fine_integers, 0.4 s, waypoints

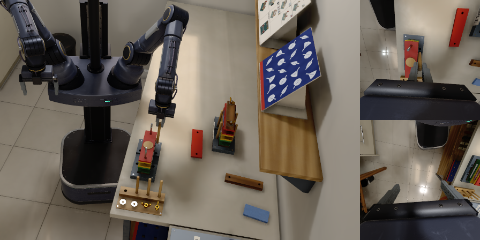R 391 -213 382, 0 0 -100, 0 100 0, 110. L 449 278 236, 0 0 -100, 26 96 0, 11. Base. Camera 1623 23 1535, -66 19 -72, 15 98 13
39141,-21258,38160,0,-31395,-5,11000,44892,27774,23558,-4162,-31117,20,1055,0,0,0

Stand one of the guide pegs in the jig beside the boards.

39165,-21245,38154,1,-31407,-4,11000,44894,27821,16935,-4164,-31095,-31,4,26,-5,1
